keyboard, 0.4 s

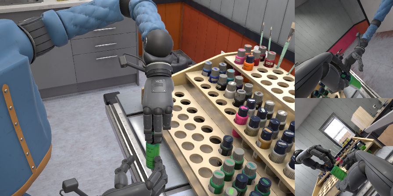R -9 490 486, 23 0 97, 97 -5 -23, 45, tips 17 16 123, 26 78 125, 6 77 125, -15 78 121. L 11 438 522, 1 98 -18, -1 18 98, 16, tips 13 -26 123, 25 -59 124, 6 -58 124, -14 -43 56. Camera 1510, 0 54 84, 100 0 0

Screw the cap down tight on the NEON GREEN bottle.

R> a12 f1 s29 e7 L> d29 k2 q13 l1 x15 thumb 1 0 -1 middle 0 -1 0
